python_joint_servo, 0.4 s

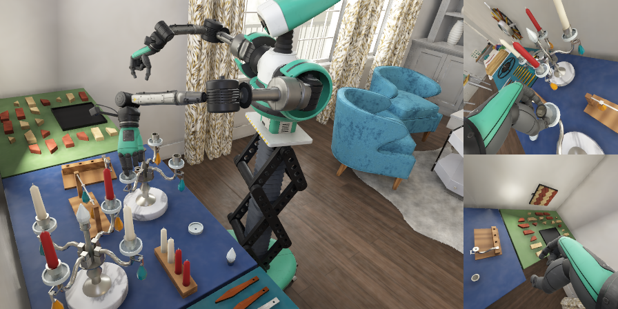R joints 109 67 -98 112 64 -86 80, 498 -303 414, 2 5 -100, 83 -56 -1, 24, tips 15 20 124, 15 74 125, 6 44 74, -10 41 66, -22 40 59. L joints 96 14 -114 59 80 -96 129, 579 173 266, -1 -4 -100, -8 -100 4, 13, tips 15 -27 124, 15 -66 126, 7 -43 69, -10 -40 61, -21 -40 55. Torso joints 407. Base. Camera 562 1089 891, -29 -80 -52, -95 29 9
right.servo_j([1.901, 1.165, -1.714, 1.962, 1.126, -1.496, 1.399])
right.gripper.move(0.024)
right.move_thumb(0.015, 0.020, 0.124)
right.move_index(0.015, 0.074, 0.125)
right.move_middle(0.006, 0.044, 0.074)
right.move_ring(-0.010, 0.041, 0.066)
right.move_little(-0.022, 0.040, 0.059)
left.servo_j([1.677, 0.248, -1.989, 1.035, 1.393, -1.678, 2.258])
left.gripper.move(0.013)
left.move_thumb(0.015, -0.027, 0.124)
left.move_index(0.015, -0.066, 0.126)
left.move_middle(0.007, -0.043, 0.069)
left.move_ring(-0.010, -0.040, 0.061)
left.move_little(-0.021, -0.040, 0.055)
torso.move(0.407)
base.move(0.000, 0.000, 0.000)

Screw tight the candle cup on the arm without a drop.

right.servo_j([1.903, 1.164, -1.713, 1.961, 1.127, -1.497, 1.398])
right.move_middle(0.006, 0.044, 0.073)
right.move_little(-0.021, 0.040, 0.059)
left.servo_j([1.809, 0.533, -2.084, 1.515, 1.153, -1.245, 1.799])
left.gripper.move(0.000)
left.move_thumb(0.016, -0.048, 0.118)
left.move_index(0.018, -0.047, 0.119)
left.move_middle(0.007, -0.043, 0.065)
left.move_ring(-0.010, -0.041, 0.058)
left.move_little(-0.021, -0.040, 0.053)
